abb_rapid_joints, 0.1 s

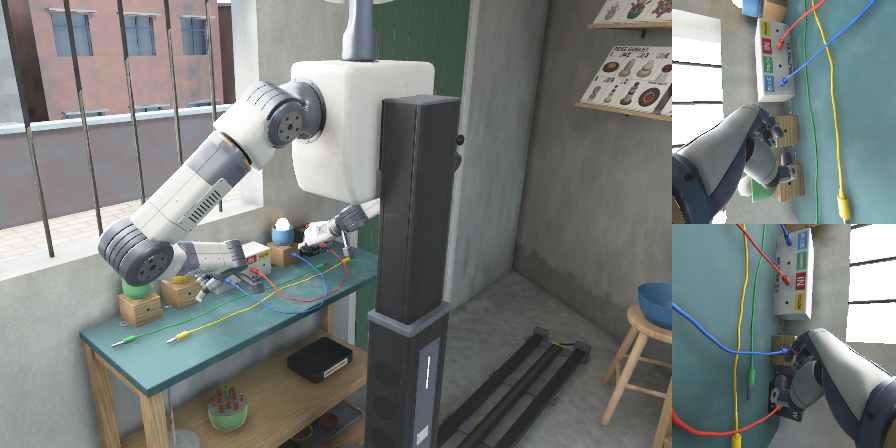R joints 15 55 -75 113 -32 -52 41, 410 -240 70, 49 -44 -76, 69 73 2, 13, tips 18 27 106, 18 67 108, 6 44 74, -10 40 66, -21 39 60. L joints 18 50 -78 113 -30 -53 36, 412 191 75, 52 39 -76, -62 78 -2, 13, tips 17 -27 107, 17 -67 108, 6 -43 74, -10 -40 66, -21 -39 60. Torso joints 841. Base. Camera -660 855 711, 63 -70 -34, -74 -67 1
T_ROB_R: MoveAbsJ [14.7,55.0,-74.7,112.7,-32.4,-51.7,41.5], vmax, fine, tool0;
T_ROB_R: g_MoveTo 13.1;
T_ROB_R: Set_thumb [17.6,27.1,106.2];
T_ROB_R: Set_index [17.5,66.7,108.0];
T_ROB_R: Set_middle [6.2,43.7,74.3];
T_ROB_R: Set_ring [-9.8,40.0,66.0];
T_ROB_R: Set_little [-21.4,38.7,59.7];
T_ROB_L: MoveAbsJ [18.5,50.5,-78.3,113.3,-29.9,-52.9,35.9], vmax, fine, tool0;
T_ROB_L: g_MoveTo 13.4;
T_ROB_L: Set_thumb [17.3,-26.8,106.6];
T_ROB_L: Set_index [17.2,-67.1,107.6];
T_ROB_L: Set_middle [6.0,-43.3,73.9];
T_ROB_L: Set_ring [-9.8,-40.2,65.9];
T_ROB_L: Set_little [-21.1,-39.4,59.5];
Set_torso [840.9];
Set_base [0.0,0.0,0.0];

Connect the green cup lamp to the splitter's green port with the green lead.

T_ROB_R: MoveAbsJ [12.6,51.3,-72.5,112.3,-31.2,-61.4,44.3], vmax, fine, tool0;
T_ROB_R: g_MoveTo 13.6;
T_ROB_R: Set_thumb [17.6,26.9,106.5];
T_ROB_R: Set_index [17.5,66.5,108.0];
T_ROB_R: Set_middle [6.2,43.5,74.3];
T_ROB_R: Set_ring [-9.9,39.9,65.5];
T_ROB_R: Set_little [-21.0,38.8,59.0];
T_ROB_L: MoveAbsJ [16.2,51.8,-75.5,112.1,-30.1,-57.2,41.9], vmax, fine, tool0;
T_ROB_L: g_MoveTo 13.6;
T_ROB_L: Set_thumb [17.3,-26.0,106.6];
T_ROB_L: Set_index [17.2,-66.8,107.5];
T_ROB_L: Set_middle [6.0,-43.4,74.2];
T_ROB_L: Set_ring [-9.9,-40.3,65.6];
T_ROB_L: Set_little [-20.8,-39.5,59.6];
Set_base [0.1,0.0,0.0];
